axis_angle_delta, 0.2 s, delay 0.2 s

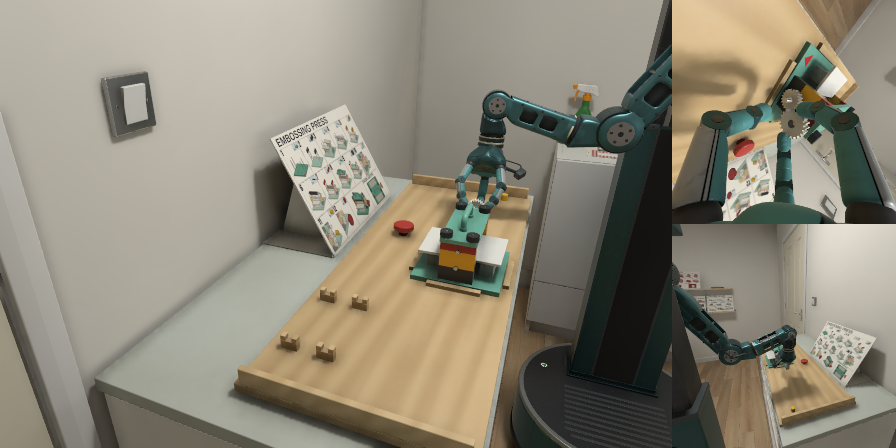R 235 -434 99, 71 -2 -70, 70 1 71, 37, tips 0 -26 153, 23 13 155, -25 14 155. Base. Camera 1312 -329 528, -83 -36 -42, -39 92 -1

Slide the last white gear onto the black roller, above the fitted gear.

position: 0.1 0.2 -1.0; rotation: 0.61 -0.66 -0.44 2.3; gripper: 2.2; thumb: 0.0 0.0 0.0; index: -0.5 -0.2 -0.2; middle: 0.4 -0.2 -0.1
base: 0.0 0.0 0.0
